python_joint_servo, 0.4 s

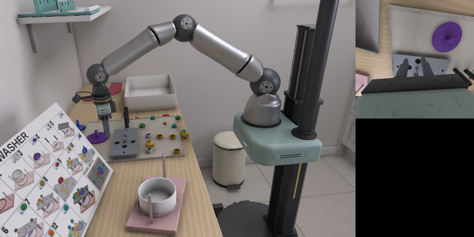R joints 16 52 35 74 -30 64 9, 670 37 890, -1 0 -100, 21 -98 -1, 34. Torso joints 484. Base. Camera 489 995 1372, -9 -90 -42, -99 11 -3
arm.servo_j([0.287, 0.906, 0.611, 1.286, -0.521, 1.113, 0.156])
arm.gripper.move(0.034)
torso.move(0.484)
base.move(0.000, 0.000, 0.000)

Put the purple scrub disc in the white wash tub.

arm.servo_j([0.324, 1.040, 0.587, 1.017, -0.535, 1.221, -0.062])
